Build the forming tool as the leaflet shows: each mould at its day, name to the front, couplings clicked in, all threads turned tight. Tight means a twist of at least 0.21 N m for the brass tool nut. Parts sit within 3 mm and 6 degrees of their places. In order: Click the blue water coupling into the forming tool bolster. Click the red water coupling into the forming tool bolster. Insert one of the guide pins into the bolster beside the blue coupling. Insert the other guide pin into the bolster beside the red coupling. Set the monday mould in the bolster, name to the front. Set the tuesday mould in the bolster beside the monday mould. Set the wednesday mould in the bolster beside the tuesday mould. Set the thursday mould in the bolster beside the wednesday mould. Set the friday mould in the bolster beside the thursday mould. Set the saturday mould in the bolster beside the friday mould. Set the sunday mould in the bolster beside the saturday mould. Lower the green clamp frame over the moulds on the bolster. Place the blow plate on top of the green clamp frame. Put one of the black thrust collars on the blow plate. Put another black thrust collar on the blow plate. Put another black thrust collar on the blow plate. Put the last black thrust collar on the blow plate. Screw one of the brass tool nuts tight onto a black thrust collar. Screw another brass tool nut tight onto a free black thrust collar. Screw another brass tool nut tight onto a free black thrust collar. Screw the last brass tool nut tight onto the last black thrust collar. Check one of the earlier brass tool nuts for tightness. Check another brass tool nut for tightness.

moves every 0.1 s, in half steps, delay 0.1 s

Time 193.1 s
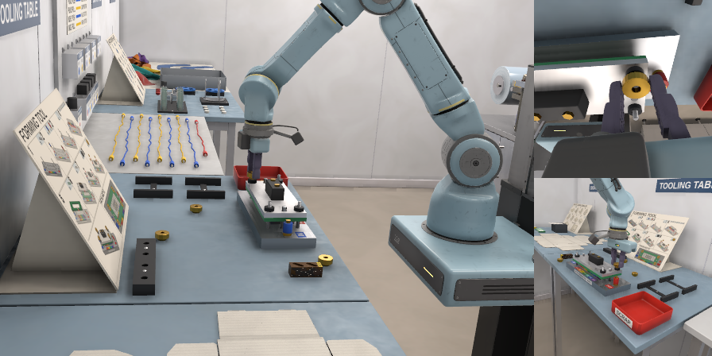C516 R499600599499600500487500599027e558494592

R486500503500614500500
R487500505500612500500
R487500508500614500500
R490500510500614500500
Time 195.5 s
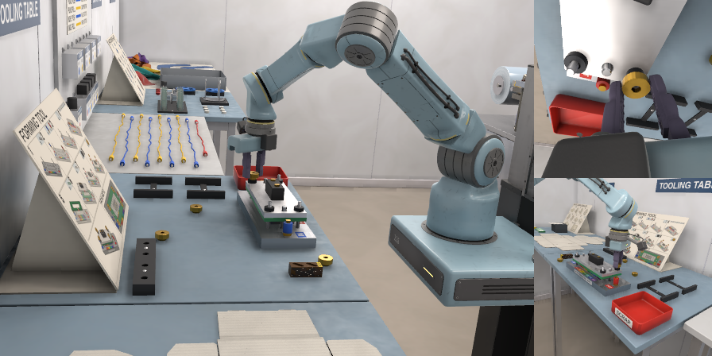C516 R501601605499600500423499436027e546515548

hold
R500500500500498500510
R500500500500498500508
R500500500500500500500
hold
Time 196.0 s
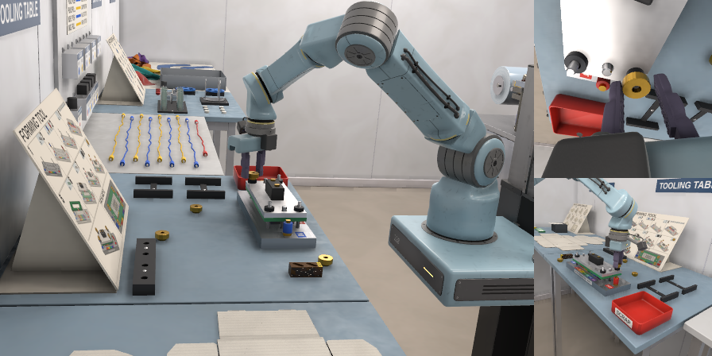C516 R501601605499600500424499435035e547514548

R498500499500498500500
R498500503500464500500
R495500511500420500500
R491500513498394499500
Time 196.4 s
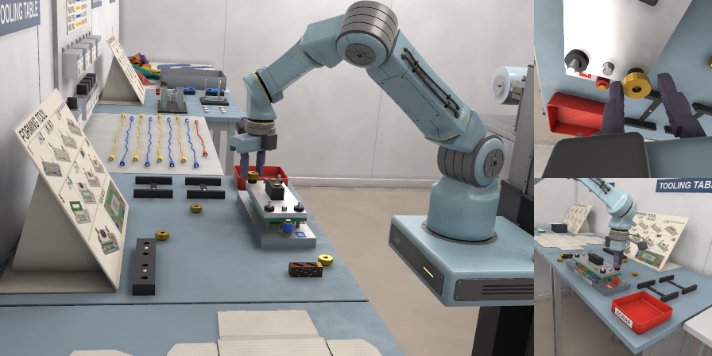C516 R500601606499600500437500423035e547511552

R487500508498386499500
R486500503500388500500
R483500500499386502500
R483500496499388502500
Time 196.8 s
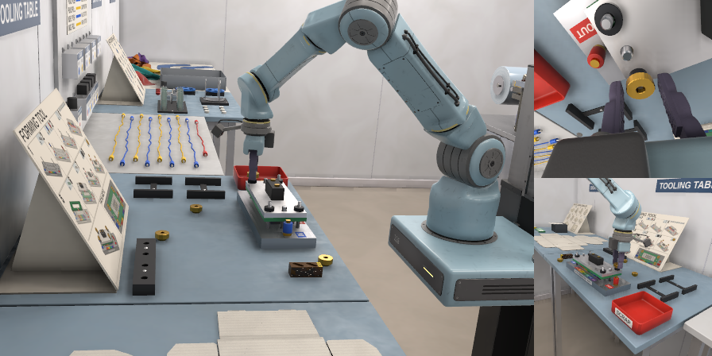C516 R498601607500600500505500400035e549506561

R486500493500386500500
R488500489500388500500
R489500488500390500500
R493500485500390500500
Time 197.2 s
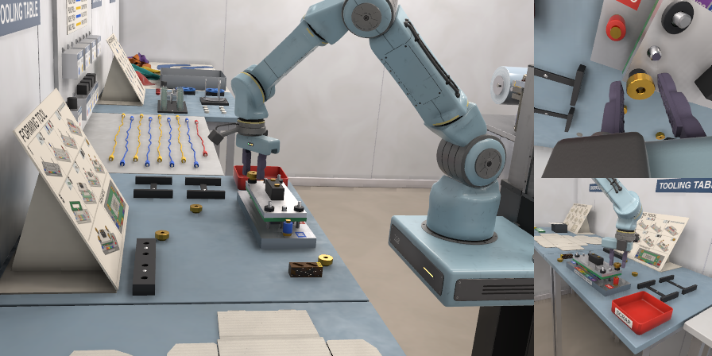C516 R495601605500600500585500447035e551501573

R497498483500388500500
R501500484498388499500
R503500485498388499500
R506500485500388500500
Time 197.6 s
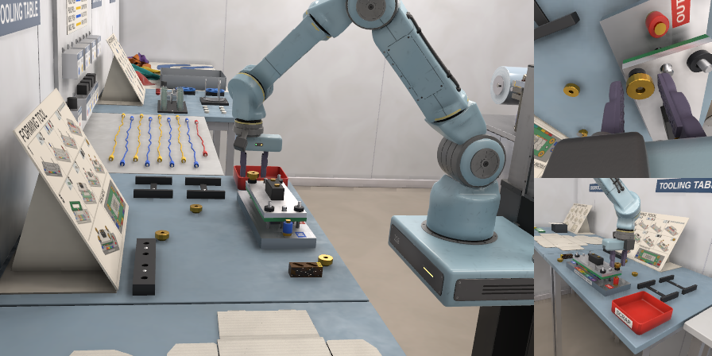C516 R494601602500600500596500528035e553498581

R510500485499388502500
R514500487500386500500
R515500493500388500500
R515500496500388500500
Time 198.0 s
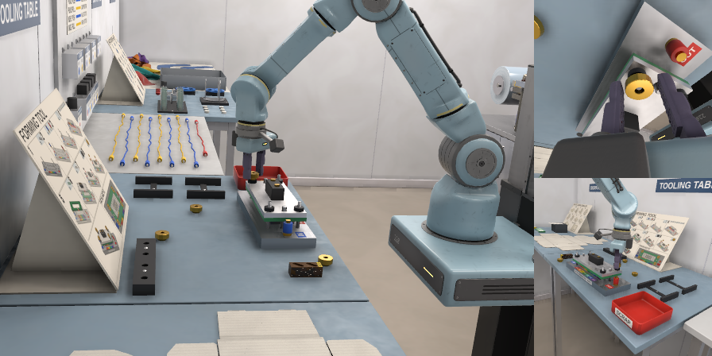C516 R496601599500600500543500590035e556495588

R517500500500388500500
R516500501500388500500
R517498504498388499500
R515500510498388499500
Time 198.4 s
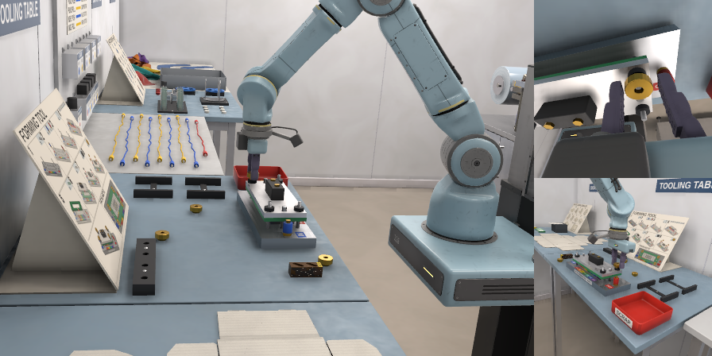C516 R500601599500600500460500592035e559493596

R511500512499390502500
R510500514499388502500
R507500515500386500500
R503500517500386500500
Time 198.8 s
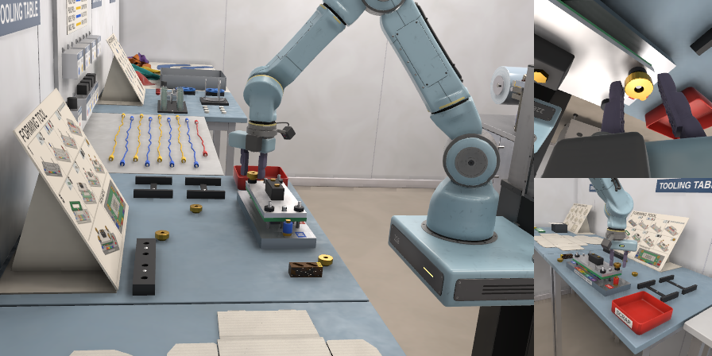C516 R502601601499600500409500542035e561493603

R499500516498390499500
R496500517498388499500
R493500514499386502500
R490500510499388502500
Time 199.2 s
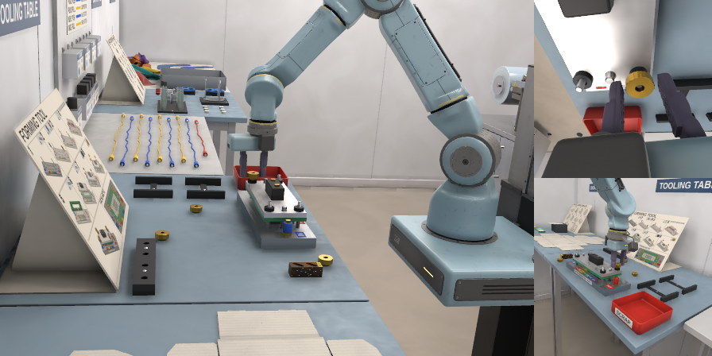C516 R502601605500600500409500459035e562495612

R485500507500390500500
R488502504500424500500
R494502501500466500500
hold
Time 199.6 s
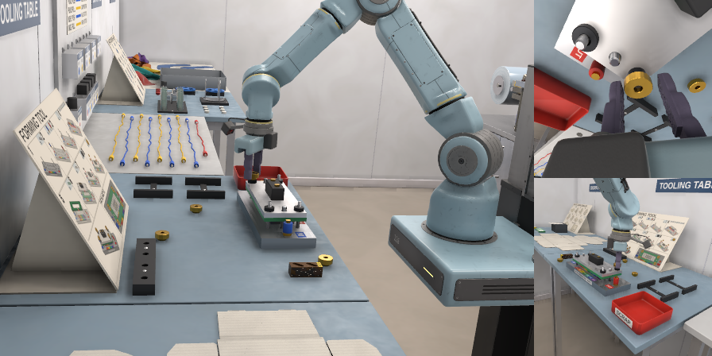C516 R499601606499600500463500407035e561498620

hold
R500500500500500500465
hold
hold
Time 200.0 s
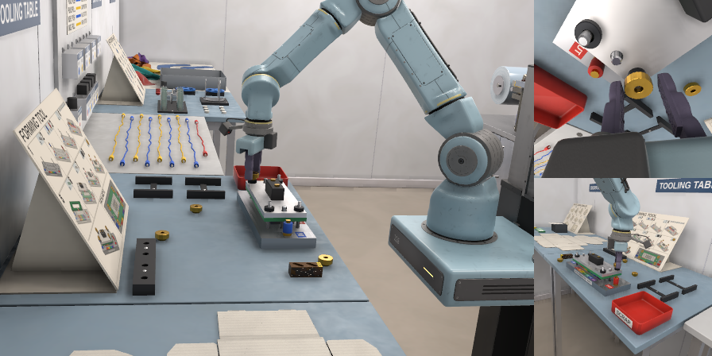C516 R499601606499600500464500407030e561498620

hold
hold
hold
R502500504500502500500
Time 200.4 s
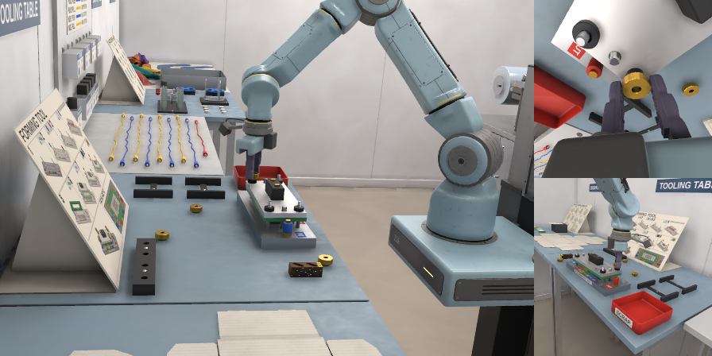C516 R499601606499600500464500407027e561498620

R504500501500534500500
R509500494498580499500
R510498492498606499500
R508498488500614500500
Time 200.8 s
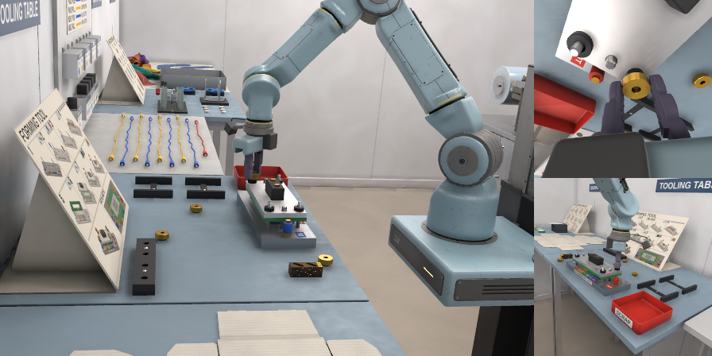C516 R500601605500600500432500427027e561496615

R506500487500614500500
R502500487500612500500
R500500486501612498500
R497500486501616498500
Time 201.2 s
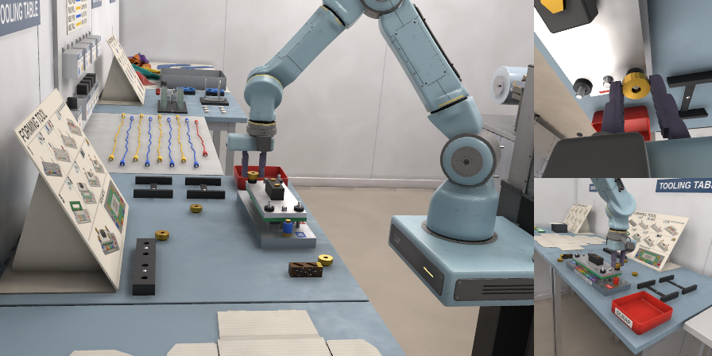C516 R502601603499600499400499503027e561494606

R495500487501618498500
R491500489501616498500
R488500489501618498500
R486500493500616500500
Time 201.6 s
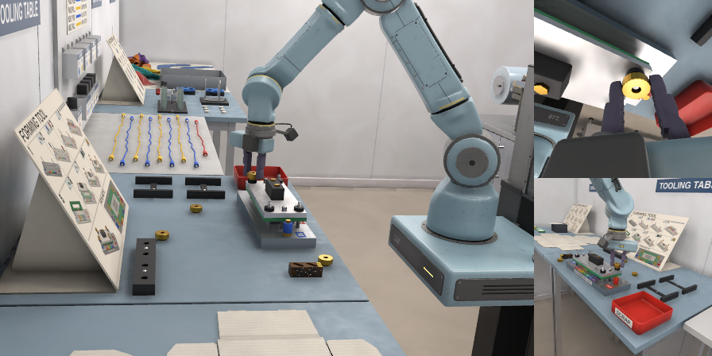C516 R500601600499600500439500579027e559494597

R485500497500618500500
R484500499500618500500
R484500501500618500500
R485500507500618500500
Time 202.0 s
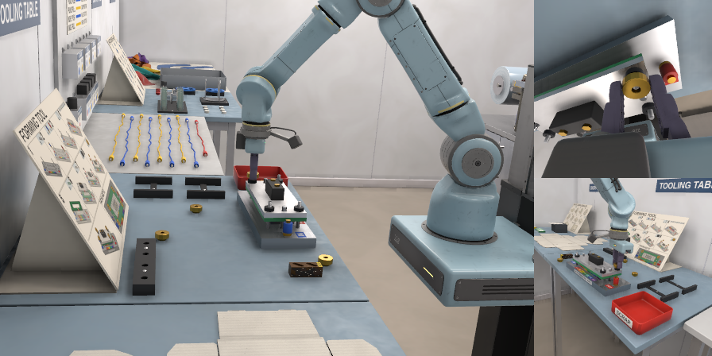C516 R498601599499600500511500599027e557494590

R487500508500618500500
R489500512500618500500
R493500514500618500500
R495500514501618498500
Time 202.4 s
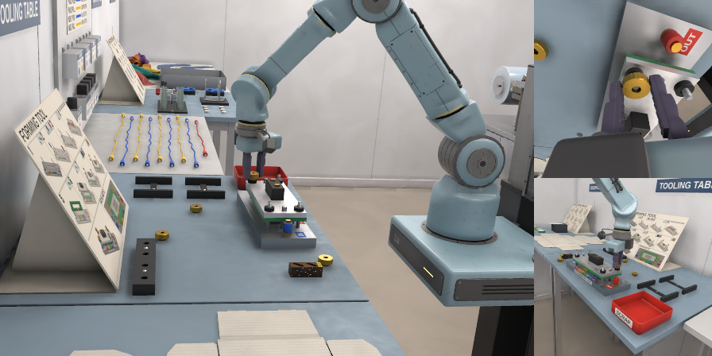C516 R495601601499600500584501554027e554496583

R498500513501608498500
R501500513500588500500
R503500509501572498500
R503500509501566498500
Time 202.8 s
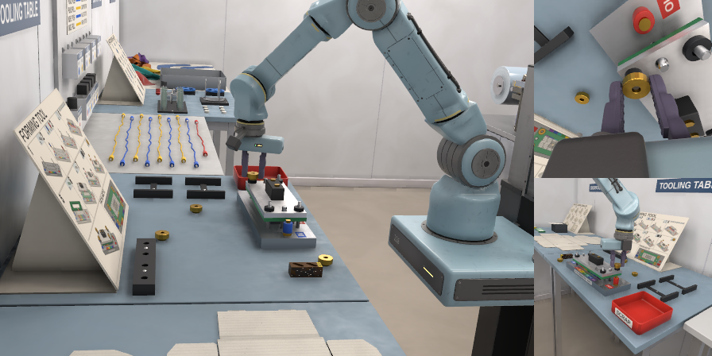C516 R495601603499600500596501472027e552499574

R504500508500564500500
R504500508498564499500
R505500506499564497500
R505498506501564498500
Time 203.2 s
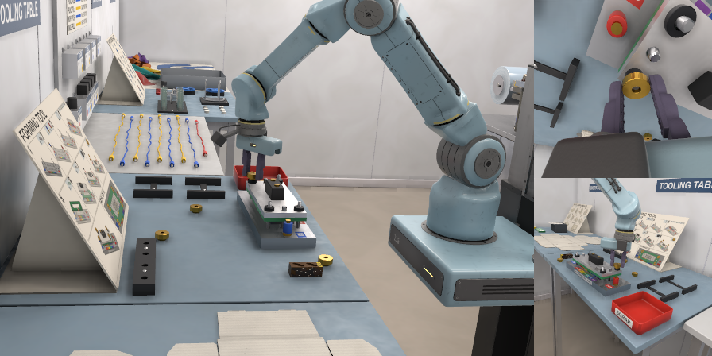C516 R496601605499600500572500430027e551502569

R507498505500552500500
R503498502500526500500
hold
hold
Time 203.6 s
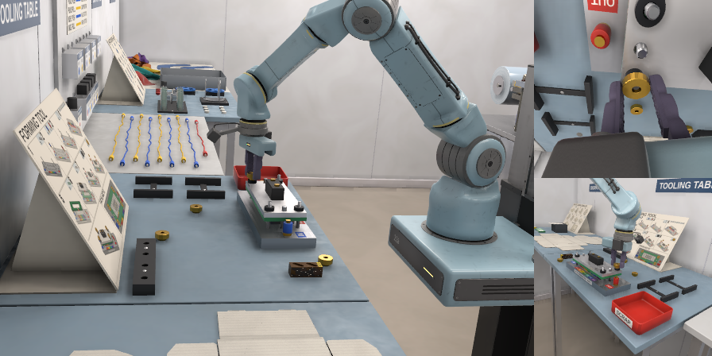C516 R496601605499600500548500412027e550503566

R502498501500500500500
hold
R502498501500500500511
hold
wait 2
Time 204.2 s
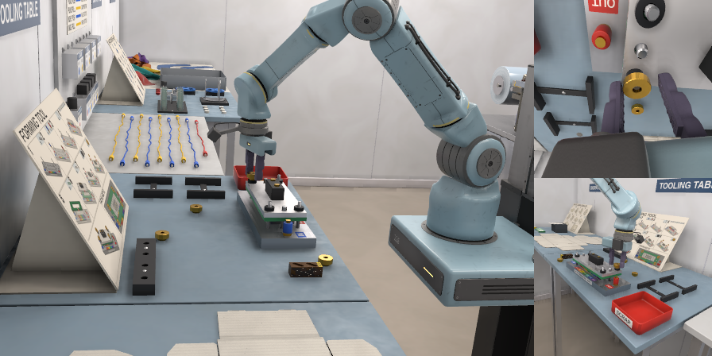C516 R497601606499600500548500412038e550503567

R498494499
R498480499
R496470499500488500500
R490468493500466500500
